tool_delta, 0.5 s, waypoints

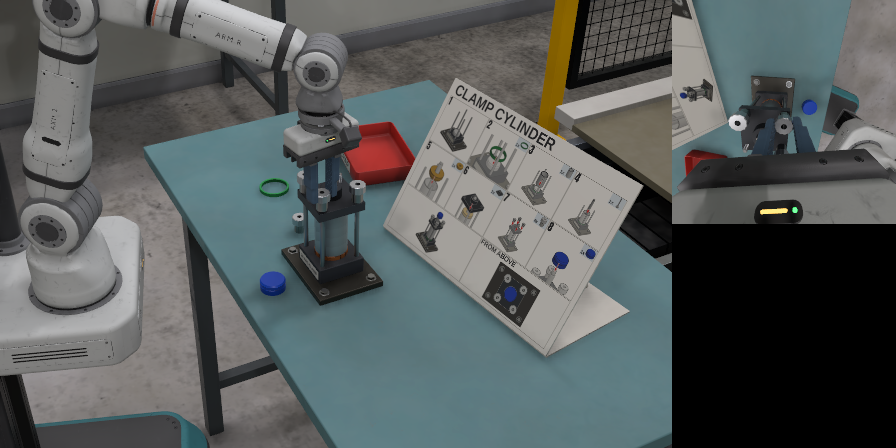R -21 834 1260, 0 100 0, -82 0 -58, 25. Camera 1027, 0 58 81, 100 0 0

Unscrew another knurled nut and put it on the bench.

R501499500500500360490
